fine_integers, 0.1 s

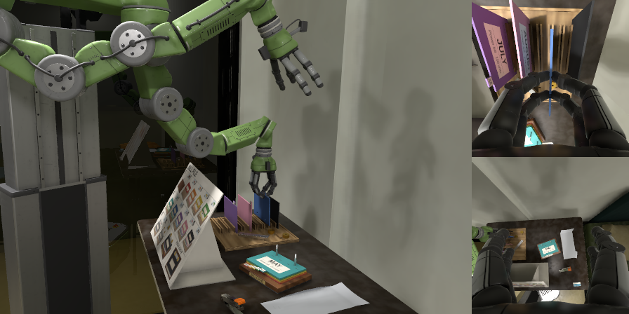R 464 405 563, 23 50 -83, 87 -48 -5, 126, tips 18 -74 147, 18 74 147, -18 74 147, -18 -74 147. L 147 667 144, 0 1 -100, 47 88 1, 0, tips 18 7 145, 18 -6 146, -18 -6 145, -18 7 145. Base. Camera 1063 -484 578, -66 72 -20, 73 68 2
46411,40494,56342,-23607,-13672,-6703,12610,1842,-7387,14666,1842,7370,14671,-1842,7369,14672,-1842,-7369,14671,14744,66724,14399,-7566,-30442,-173,0,1841,654,14535,1842,-641,14576,-1842,-631,14548,-1842,670,14540,0,0,0

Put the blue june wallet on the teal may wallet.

46442,40492,56338,-23603,-13668,-6691,12610,1842,-7381,14669,1842,7362,14675,-1842,7362,14675,-1842,-7362,14675,19451,63845,15891,-7597,-30579,-851,0,1841,-1692,13051,1842,2727,12223,-1842,2725,12171,-1842,-2670,12197,-10,-3,1
